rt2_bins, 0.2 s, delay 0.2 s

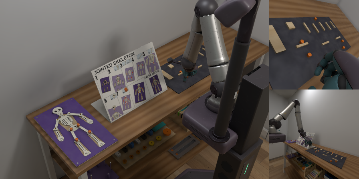R 409 -164 89, 1 1 -100, 50 -87 -1, 13, tips 17 27 106, 18 66 108, 7 44 74, -10 40 66, -22 39 60. Base. Camera -560 1057 1364, 57 -49 -66, -65 -76 0

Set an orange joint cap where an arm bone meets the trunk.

0 126 91 127 128 126 99 222 128 128 128 128 128 128 128 128 128 128 128 128 128 128 128 128 128 128
